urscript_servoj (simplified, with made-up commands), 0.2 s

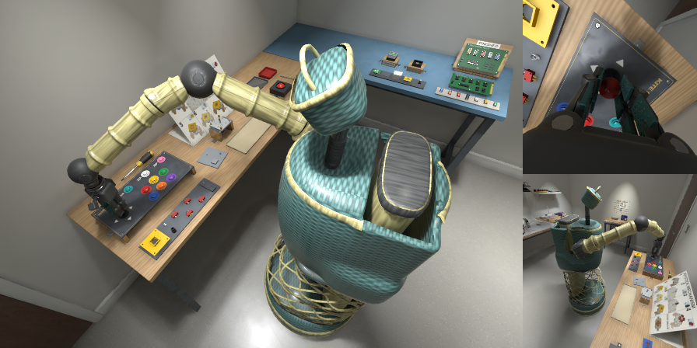R joints 122 -10 47 69 143 65 137, 798 247 106, 0 1 -100, 99 12 0, 30. Torso joints 521. Base. Camera 28 513 980, 27 -55 -79, -93 -37 -5
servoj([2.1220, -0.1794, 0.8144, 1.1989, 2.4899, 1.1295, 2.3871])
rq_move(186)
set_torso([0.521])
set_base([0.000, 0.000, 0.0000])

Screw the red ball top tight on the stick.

rq_move(254)
